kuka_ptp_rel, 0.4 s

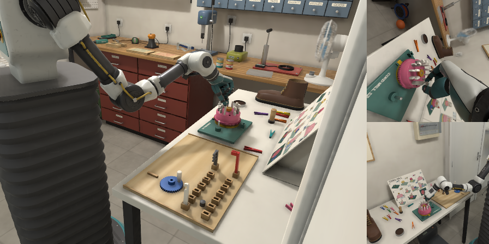R joints 28 5 84 -8 -68 -28, 602 -326 130, 14 -47 -87, 96 29 -1, 1, tips 15 36 124, 16 59 125, 7 45 63, -10 43 56, -22 42 50. Torso joints 459. Base. Camera -237 -943 535, 62 64 -45, 74 -67 5

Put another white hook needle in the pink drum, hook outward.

PTP_REL {A1 2.80, A2 -6.49, A3 -10.51, A4 -20.79, A5 1.15, A6 21.70}
GRIP(0.0)
